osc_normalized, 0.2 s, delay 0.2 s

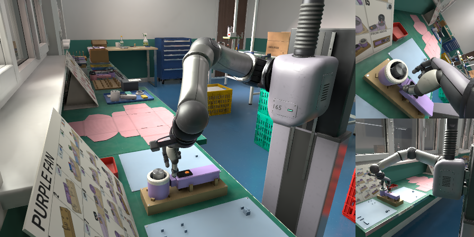R 530 -77 96, 0 0 -100, -29 -96 0, 23, tips 13 14 105, 13 64 105, 5 36 62, -8 34 56. Base. Camera 878 379 448, -59 -73 -35, -78 63 1

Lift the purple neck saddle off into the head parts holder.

[-0.001, 0.000, -0.027, 0.000, 0.000, 0.000, 0.43, 0.000, -0.012, 0.000, 0.000, 0.010, -0.001, 0.000, 0.000, 0.000, 0.000, 0.000, 0.008, 0.000, 0.000, 0.000]
